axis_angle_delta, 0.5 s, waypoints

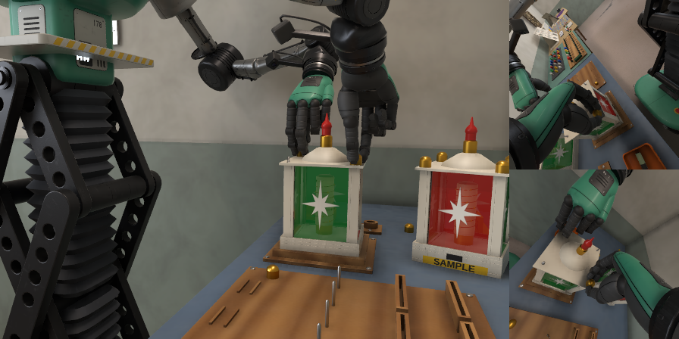R 475 26 974, 0 -1 -100, 12 99 -1, 13, tips 15 32 125, 24 59 126, 6 61 126, -10 40 66, -22 39 59. L 370 130 973, 0 1 -100, 6 100 1, 9, tips 14 -34 124, 24 -58 125, 5 -58 125, -10 -40 60, -21 -40 55. Base. Camera 523 -604 1028, -31 94 -13, 95 31 0

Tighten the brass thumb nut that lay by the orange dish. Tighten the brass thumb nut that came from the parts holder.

right position: 0.0 0.0 0.0; rotation: 0.01 0.00 -1.00 46.6; gripper: 0.0; thumb: 0.3 2.1 -0.8; index: -0.2 -1.0 -0.4; middle: -0.1 -1.0 -0.5; ring: 0.0 0.0 -0.5; little: 0.2 0.0 -0.4
left position: 0.2 -0.1 0.3; rotation: -0.01 0.01 -1.00 40.7; gripper: 0.0; thumb: 0.2 -2.1 -0.8; index: -0.2 1.0 -0.4; middle: 0.0 1.0 -0.5; ring: 0.0 -0.2 -0.4; little: 0.0 -0.1 -0.3
base: 0.0 0.0 0.0
